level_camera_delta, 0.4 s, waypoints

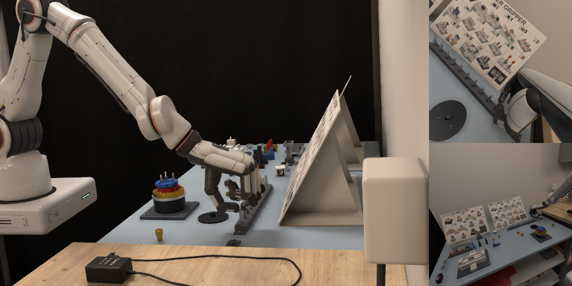R 27 381 1113, 12 99 1, 99 -12 -1, 0, tips 24 54 155, 26 77 157, 9 62 99, -14 57 89, -30 56 80. Base. Camera 424, -2 19 98, 100 9 0

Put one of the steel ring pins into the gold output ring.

R500479500500501500500t501503499i501496498m500500494r500501494l500502495 B500500500
